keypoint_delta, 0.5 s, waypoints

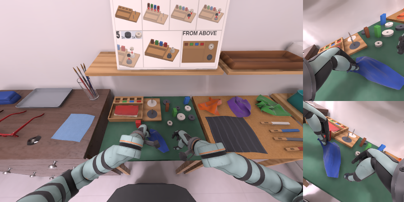R 111 504 180, -38 92 -1, -1 1 100, 24, tips 13 14 105, 13 64 105, 5 37 62. L -14 505 214, 34 94 5, 17 0 -99, 0, tips 13 -36 105, 13 -48 105, 5 -38 53. Base. Head 0 37. Camera 568, 0 75 67, 100 0 0

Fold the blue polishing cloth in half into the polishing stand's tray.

R527486518493497497493496506t500500500i500500500m500500500 L511452509500499489502500498t501484494i502513495m500500500 B500500500
